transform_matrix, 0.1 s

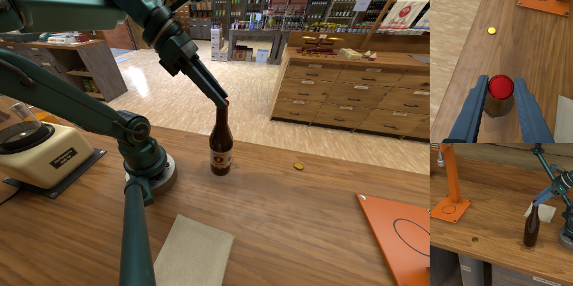R 201 -76 262, 54 -39 -75, -59 -81 0, 32. Camera 41 -329 411, 36 63 -69, 87 -50 0
matrix: 0.604 -0.587 0.539 0.201 -0.438 -0.809 -0.392 -0.076 0.666 0.001 -0.746 0.262; gripper: 0.032

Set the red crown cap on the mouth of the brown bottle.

matrix: 0.580 -0.587 0.564 0.203 -0.418 -0.809 -0.412 -0.077 0.699 0.003 -0.715 0.260; gripper: 0.026
